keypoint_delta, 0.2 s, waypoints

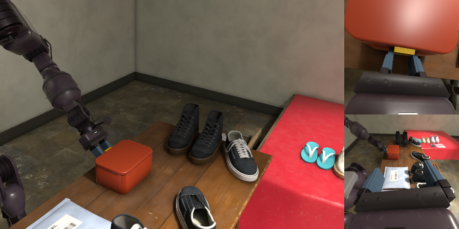R -371 409 506, 53 15 83, 84 -22 -49, 94. L -222 722 1092, 62 70 -35, -49 0 -87, 35. Camera 1262, 2 44 90, 100 -5 0

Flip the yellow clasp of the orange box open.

L503493496495510516485510497
